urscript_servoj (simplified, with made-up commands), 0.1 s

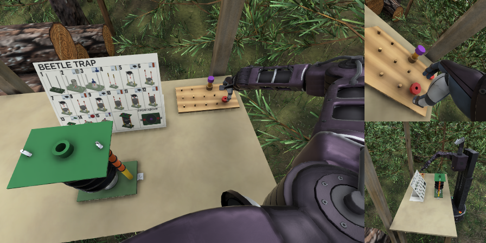R joints 80 66 -115 86 44 -34 73, 520 -408 66, 0 0 -100, 94 -33 0, 54, tips 13 6 104, 20 73 106, 5 73 105, -8 33 55, -18 33 50. Torso joints 661. Base. Camera 116 -30 629, 51 -20 -84, -37 -93 0
servoj([1.3952, 1.1584, -2.0113, 1.4930, 0.7639, -0.5875, 1.2743])
rq_move(83)
set_thumb([0.013, 0.006, 0.104])
set_index([0.020, 0.073, 0.106])
set_middle([0.005, 0.073, 0.105])
set_ring([-0.008, 0.033, 0.055])
set_little([-0.018, 0.033, 0.050])
set_torso([0.661])
set_base([0.000, 0.000, 0.0000])

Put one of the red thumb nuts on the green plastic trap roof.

servoj([1.3866, 1.1505, -2.0080, 1.4726, 0.7624, -0.5803, 1.2804])
rq_move(82)
set_thumb([0.013, 0.005, 0.104])
set_index([0.020, 0.073, 0.105])
set_ring([-0.008, 0.033, 0.056])
set_base([0.000, 0.000, -0.0003])
